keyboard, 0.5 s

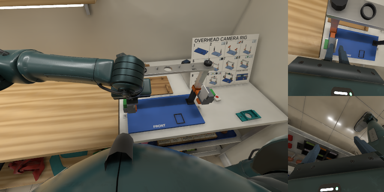R 334 897 82, 1 100 1, -65 1 -76, 110. L -42 331 291, -5 87 49, 99 0 10, 18. Base. Head -9 49. Camera 1326, 0 75 66, 100 0 0

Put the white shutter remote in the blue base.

L> r31 s5 z38
